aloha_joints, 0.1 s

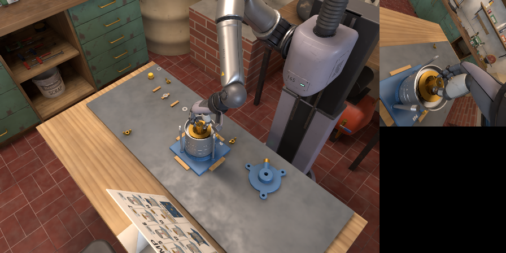R joints 141 13 36 107 -71 -78 139, 471 -121 1021, 0 0 -100, 26 -97 0, 17, tips 12 24 104, 20 55 105, 4 53 105, -8 36 47. Torso joints 785. Base. Camera 883 305 1755, -41 -47 -78, -73 68 -3
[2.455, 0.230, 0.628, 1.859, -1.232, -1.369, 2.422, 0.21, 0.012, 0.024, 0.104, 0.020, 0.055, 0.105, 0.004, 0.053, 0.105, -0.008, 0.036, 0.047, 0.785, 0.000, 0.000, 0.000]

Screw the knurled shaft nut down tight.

[2.487, 0.274, 0.632, 1.938, -1.340, -1.298, 2.311, 0.24, 0.012, 0.022, 0.104, 0.020, 0.055, 0.105, 0.004, 0.054, 0.105, -0.008, 0.035, 0.047, 0.785, 0.000, 0.000, 0.000]
